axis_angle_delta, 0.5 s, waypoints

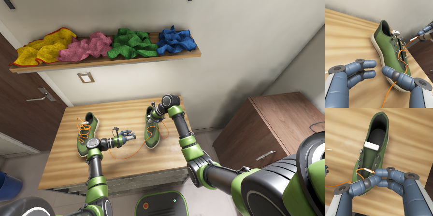R 567 -40 1030, 24 6 -97, 34 -94 3, 0, tips 0 -3 128, 12 1 130, -12 0 130. L 533 122 972, 58 -64 -50, -49 -77 41, 10, tips 0 14 129, 12 -13 131, -12 -13 131. Base. Camera 107 -10 1785, 59 -9 -80, -15 -99 0

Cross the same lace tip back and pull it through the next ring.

right position: 0.5 1.6 -0.6; rotation: 0.61 -0.32 0.72 0.4; thumb: 0.0 1.0 -0.7; index: 0.0 -0.9 -0.6; middle: 0.0 -0.9 -0.5
left position: 0.0 0.0 0.0; thumb: 0.0 0.0 0.0; index: 0.0 0.1 0.0; middle: 0.0 0.0 0.0
base: 0.0 0.0 0.0
